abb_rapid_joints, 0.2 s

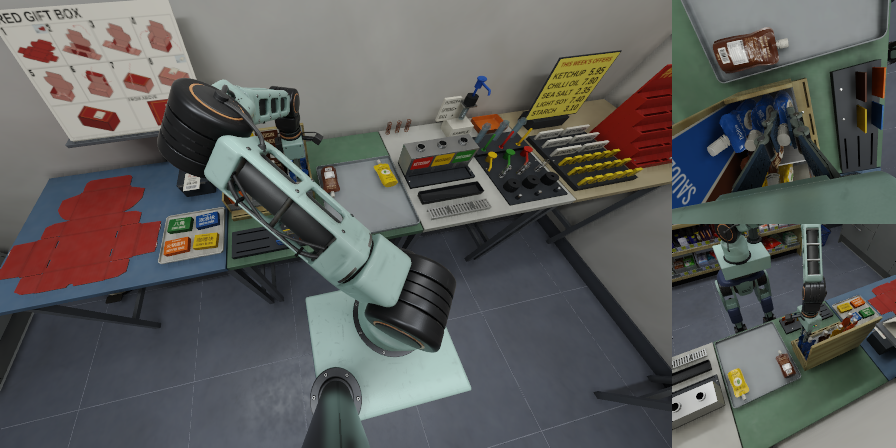R joints -50 62 -57 90 -122 -60 66, 569 138 134, 2 0 -100, -100 -1 -2, 12. Torso joints 438. Base. Camera -14 121 757, 49 -10 -87, -20 -98 0
MoveAbsJ [-50.4,61.7,-57.0,90.1,-122.1,-60.1,66.5], vmax, fine, tool0;
g_MoveTo 11.6;
Set_torso [437.6];
Set_base [0.0,0.0,0.0];

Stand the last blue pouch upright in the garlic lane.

MoveAbsJ [-50.4,61.7,-57.0,90.3,-122.0,-59.8,66.3], vmax, fine, tool0;
g_MoveTo 24.7;
Set_base [0.0,0.1,0.0];
